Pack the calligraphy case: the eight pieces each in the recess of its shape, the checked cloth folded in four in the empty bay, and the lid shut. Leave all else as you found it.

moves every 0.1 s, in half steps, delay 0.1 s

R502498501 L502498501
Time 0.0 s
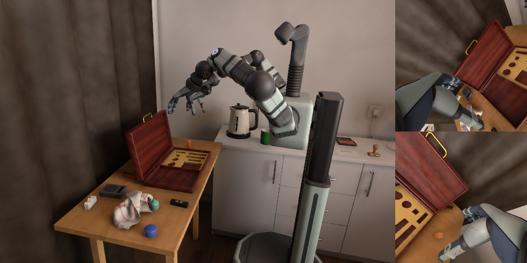C520 R499591593501600500406501535081t513490603i518589604m503590605r489590602e583519609 L486566498499600500594501465080t513510603i518411604m503411605r489410602e549529440

R514504507500494500500t500503501i500497501m500496500r500496500 L506512492500506500500t500497501i500503501m500504500r500504500
R533516514500486500500t500507501i500493501m500493500r500493500 L513532478500514500500t500493501i500507501m500507500r500507500
R552526525500478500500t500510501i500490501m500490500r500490500 L521554461500522500500t500490501i500510501m500510500r500510500
R569534533501472502500t500511500i500489500m500489500r500489500 L526574450500528500500t500494501i500505501m500501500
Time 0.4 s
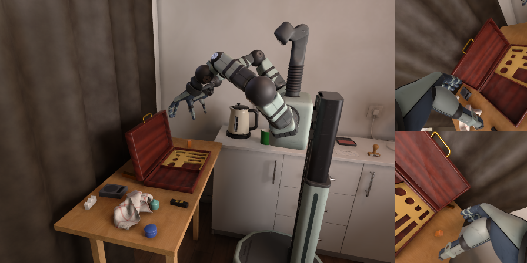C520 R504594595501600500404501528078t513494604i518584606m503585605r490585602e585519613 L487571495499600500591500459078t513506604i518416606m503415605r490415602e550533437

R578540537501468502500t500511500i500490500m500489500r500489500 L529584445500532500500t500490502i500506501m500504500r500506500
R581542538500466500500t500511500i500489500m500488500r500489500 L529586445500534500500t500500499i500501500m500502500r500501500e510616444
R579544541499464498500t500504500i500498500m500495500r500494500 L528586443500536500500t500498499i500502499m500505500r500502500e514622453
R579544541499464498500t500512500i500494500m500497500r500495500 L527590441500536500500i500501499m500504500e525614462
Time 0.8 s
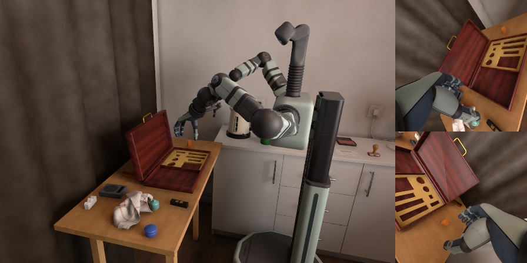C520 R520602603500600501400500504051t513507605i518571606m503571605r490572602e598522629 L492590483500600500578500438065t513498605i518422606m503420605r490421602e552554423

R581544540500466500500t500501500i500499500m500499500r500499500 L527588441500534500500t500496500i500501500m500502500r500502500e530600473
R583542538500466500500t500503500i500496500m500495500r500496500 L527586441498534501500t501480500i500510501m500507500e536580480
R580542536500466500500t500505500i500497500m500497500 L528584443498534501500t500499500i500501500m500501500e541556485
R578542537500466500500t501521496i500489499m500494499 L528584443500534500500t500504500e546534486
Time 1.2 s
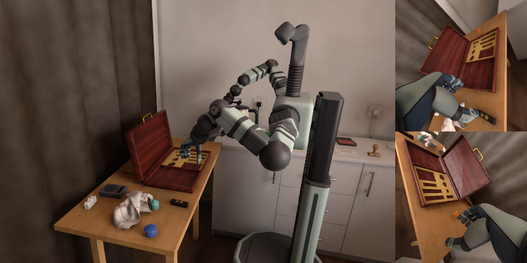C520 R537612611500600500403500478044t513511605i518568606m503568605r490568602e616533645 L498610469500600500559500419051t513490605i518427606m503425605r490423602e559577416

R565534532500470500500t500501500i500498500m500498500 L522570451500528500500e532516489
R547524522500478500500m500499500 L517552462498522501500e521504494
R528514513502488499500 L509532479498514501500i500499500e514498498
R512506505501496498500 L504512493
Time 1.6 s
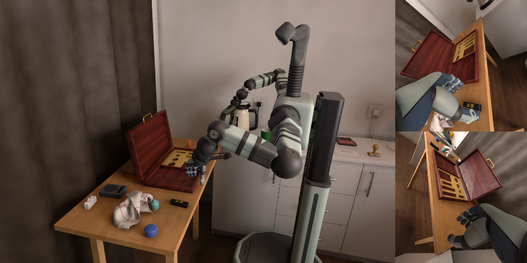C520 R550619616499600500409499459036t513516604i518565605m503565605r490566602e632548653 L502624460500600500543500410061t513498605i518424605m503424605r490423602e567582414

hold
hold
hold
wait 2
R504498501 L504498501
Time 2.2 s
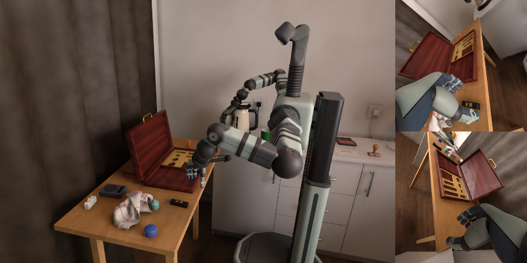C520 R550619617500600500409500458040t513513605i518565606m503565605r490566602e633549653 L502625459500600500542500409062t513498605i518423606m503424605r490423602e568582413

hold
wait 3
Lt500502500i500498500m500499500r500502500
Lt500506500i501493500m500495500r500517496
Lt500510499i502490499m501491500r501534483
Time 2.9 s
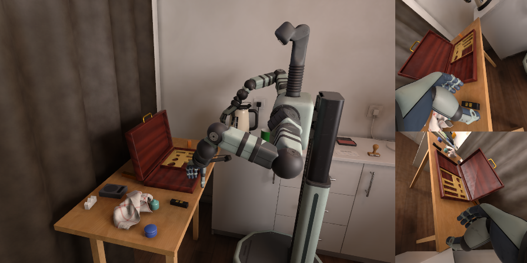C520 R550619617500600500409500458040t513513605i518565606m503565605r490566602e633549653 L502624459500600500542500409062t513498605i518423606m503424605r490423602e568582413

Lt500510499i502490499m502489500r502539463
Lt500507499m502491500r502527461
hold
hold
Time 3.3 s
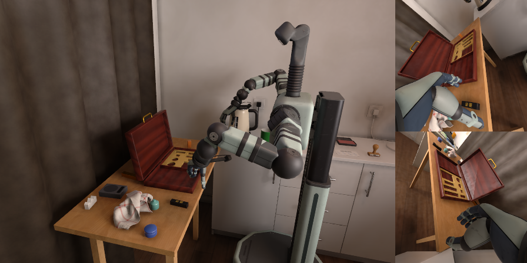C520 R550619617500600500409500458040t513513605i518565606m503565605r490566602e633549653 L502624459500600500542500409080t513509604i520411604m505413605r491464570e568582413

Lr500501494
Lr500500496
Rt500497500i500504500m500502500r500498499
Rt500489501i501512501m500508501r500486494
